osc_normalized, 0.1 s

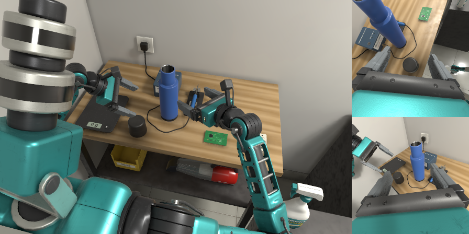R 469 -202 1126, 64 72 -29, 75 -66 0, 94. L 485 19 1051, 36 -61 -71, -93 -20 -30, 94. Camera -86 -272 1668, 65 15 -75, 23 -97 0

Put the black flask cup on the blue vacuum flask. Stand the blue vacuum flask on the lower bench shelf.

[0.042, 0.052, -0.089, 0.021, -0.014, -0.059, -1.00, -0.010, 0.042, -0.070, -0.019, 0.049, 0.090, -1.00]
